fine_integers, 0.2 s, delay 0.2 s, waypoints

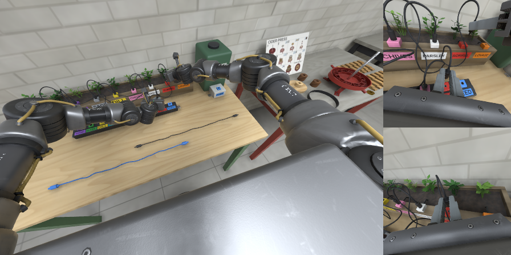R 823 -96 178, 83 36 -43, 40 -92 1, 12. L 709 -2 104, 86 -27 -43, -30 -95 -1, 12. Base. Camera 119 -23 632, 53 -17 -83, -31 -95 0
82341,-9571,17755,-24423,-5121,-15373,1191,70935,-187,10354,25059,-3848,15772,1203,0,0,0

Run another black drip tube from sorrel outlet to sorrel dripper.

82605,-9576,15784,-24353,-5090,-15514,5,70600,-325,8014,24971,-3840,15860,3,1,0,-9
